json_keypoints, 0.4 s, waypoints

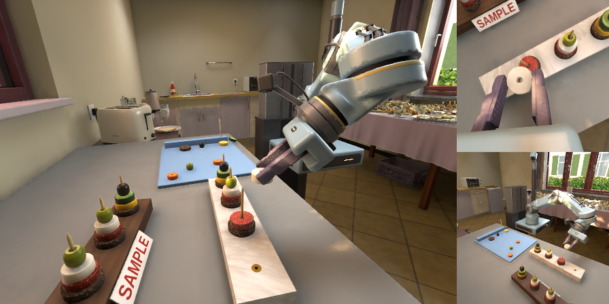R 614 -449 140, -27 -68 -68, -93 36 1, 32. Camera 903 -577 269, -92 22 -32, 24 97 -4
{"arm": {"points": [646.9, -367.2, 220.9, 638.4, -458.7, 139.5, 590.2, -439.8, 139.8]}}

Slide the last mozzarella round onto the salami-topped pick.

{"arm": {"points": [641.0, -390.5, 217.0, 632.1, -481.8, 135.5, 584.8, -463.3, 135.8]}}
